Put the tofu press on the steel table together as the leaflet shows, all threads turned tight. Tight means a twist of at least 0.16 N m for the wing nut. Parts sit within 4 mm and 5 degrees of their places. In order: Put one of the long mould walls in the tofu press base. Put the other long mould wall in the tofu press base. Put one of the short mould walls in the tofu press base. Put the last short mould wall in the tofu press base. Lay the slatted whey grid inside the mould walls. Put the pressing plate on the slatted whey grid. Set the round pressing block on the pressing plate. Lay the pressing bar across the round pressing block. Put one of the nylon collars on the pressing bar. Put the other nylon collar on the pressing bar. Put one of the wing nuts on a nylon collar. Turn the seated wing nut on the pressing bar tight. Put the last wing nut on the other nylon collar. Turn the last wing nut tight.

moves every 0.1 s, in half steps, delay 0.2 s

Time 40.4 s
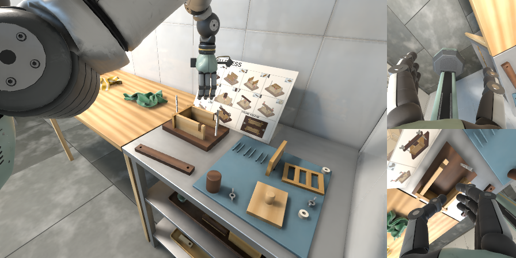C533 R511573420498600491504491400019t500481645i523517647m500517646r477518647e510475356 L374573396500600500597500522127t500576645i523426647m500426647r477426647e314478355

R565510437508578494500e544516431
R565512437507578497500e537514431
R565512437509578498500e531510431
R563512438509576498500e529512430
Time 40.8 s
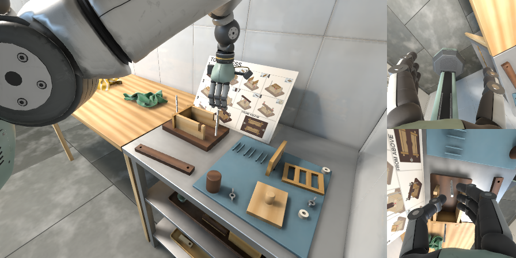C533 R526576406500600498448498414020t500481645i523518647m500518646r477518647e523479339 L374573396500600500597500522127t500576645i523426647m500426647r477426647e314479355

R566514436509578498500e523512430
R566514436510578500500t500499500r500501500e516506433
R566512436510578502500
R565512437510578502500
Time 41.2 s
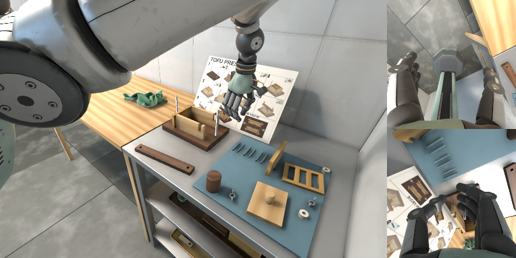C533 R540580394501600504410503456020t500481645i523518647m500518646r477518647e530482323 L374573396500600500597500522127t500576645i523426647m500426647r477426647e314479355

R566514436511578504500
R563514438511576507500
R563514438511574507500
R556518445509566505500i500501500m500501500
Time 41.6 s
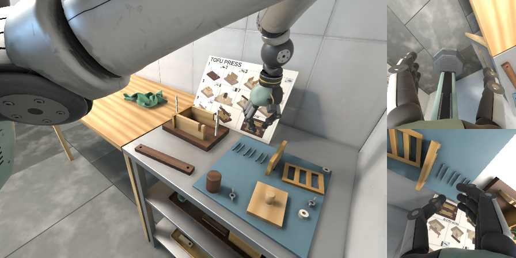C533 R554583381503599511401501514021t500480645i523518647m500518646r477519647e531482308 L374573396500600500597500522127t500576645i523426647m500426647r477426647e314479355

R546524455508556507500
R534528465507542505500
R521528478504524502500
R510524487501512502500
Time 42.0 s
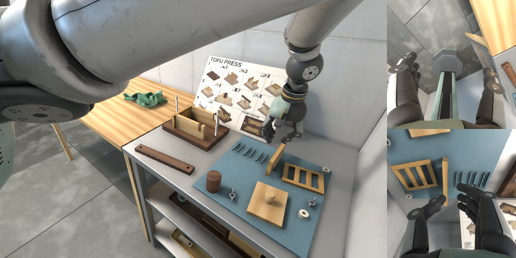C533 R565587371504599515416495554022t500480645i523519647m500519646r477519647e532484298 L374572395500600500597500522127t500576645i523426647m500426647r477426647e314479355

R501518494
R499510498
hold
hold
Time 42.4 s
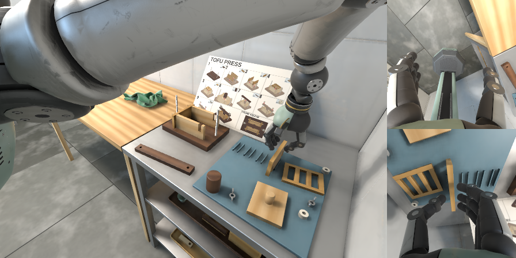C533 R568593369504599516423493563022t500480645i523519647m500519646r477519647e533487297 L374573396500600500597500522127t500576645i523426647m500426647r477426647e314479356

hold
R497506500500500497500
R496516501
R496528501499498498500
R497532503
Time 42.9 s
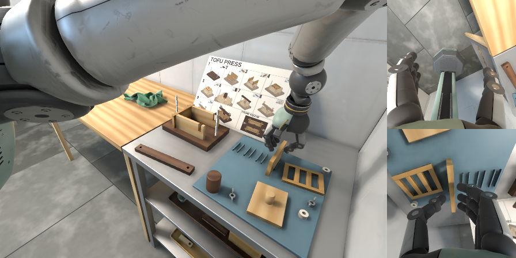C533 R568594369505599516423493563022t500480645i523519647m500519646r477519647e533487297 L374573396500600500597500522127t500576645i523426647m500426647r477426647e314479356

R497528500
R499520498t500502500i500497499m500499500r500498500
Rt500505500i500494499m500495500r500495500
Ri500494500r500495500
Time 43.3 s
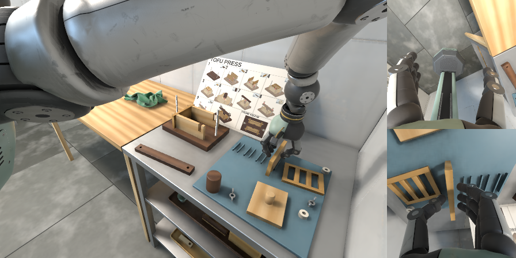C533 R567601369505599515422494562022t500480645i523519647m500519646r477519647e534490300 L374573396500600500597500522127t500576645i523426647m500426647r477426647e314479356

Rt500505500i500495500m500495500r500495500
Rt500505500i500495500m500495500r500495500
Rt500505500m500495500r500495500
Rt500504498i500498499m500498499r500498499
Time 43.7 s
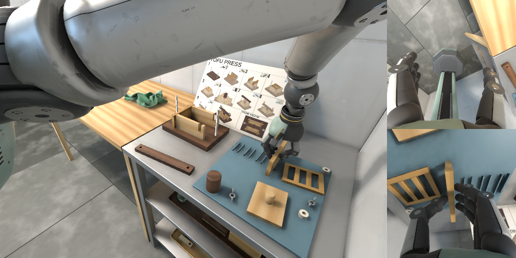C533 R567602369505599515422494562012t500484645i523513647m500514646r477514647e534491300 L374573396500600500597500522127t500576645i523426647m500426647r477426647e314479355

Rt500514493i500493497m500495497r500493497
Rt500522488i500489495m500490495r500489495
R497488497t500520489m500491496
R496476498t500520489i500488495m500490496r500489495
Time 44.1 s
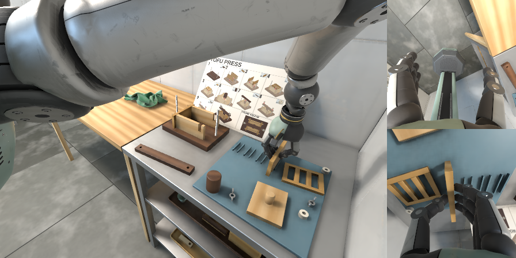C533 R568602369505599515422494562008t500487644i523512646m500512646r477512647e534491300 L374573396500600500597500522127t500576645i523426647m500426647r477426647e314479355

R488460504t500521489i500487495m500489496r500488495
R477448513t500522488i500487494m500488495r500487494
R462440526i500486494
R448436537
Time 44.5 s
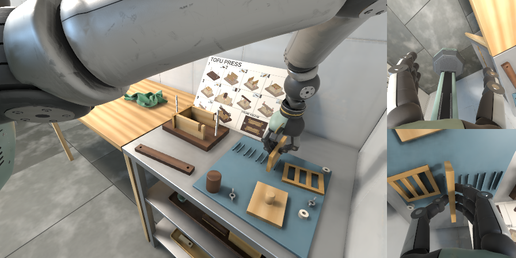C533 R566596370505599516422494562006t500488644i523512646m500512646r477512646e533489299 L374573396500600500597500522127t500576645i523426647m500426647r477426647e314479355

R431438551
R421440559
R415444561
R415446561
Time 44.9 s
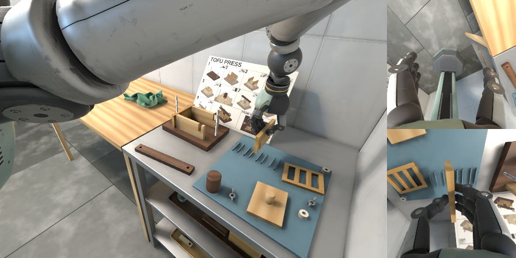C533 R554583380505599516422494562006t500488644i523511646m500512646r477512646e532485300 L374573396500600500597500522127t500576645i523426647m500426647r477426647e314479356

R415446561e502502553
R417444560e487472560
R417444560e475452564
R414446562501500502500e474462567
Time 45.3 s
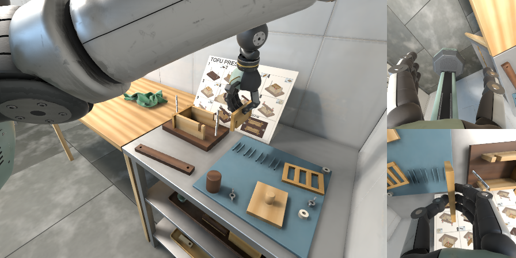C533 R536572394505599515422495563006t500488644i523511646m500512646r477512646e533486308 L374572396500600500597500522127t500576645i523426647m500426647r477426647e314479356

R418450558e470462565
R429462552e470466558
R442480542501498502500e476480550
R459502528
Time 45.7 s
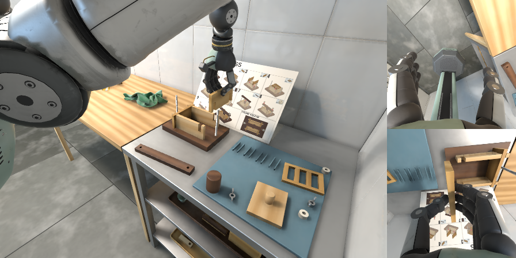C533 R521563405506599515422495563006t500488644i523511646m500512646r477512646e527476322 L374573396500600500597500522127t500576645i523426647m500426647r477426647e314479355

R476524515
R490542503
R496552498
R499552498
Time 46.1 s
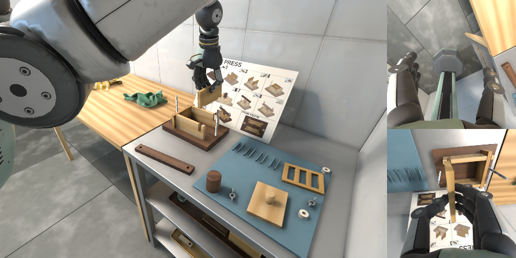C533 R512563412505599515422495563006t500488644i523511646m500512646r477512646e524474330 L374573396500600500597500522127t500576645i523426647m500426647r477426647e314479355

R499546498
R497536497
R499524496
R499514496
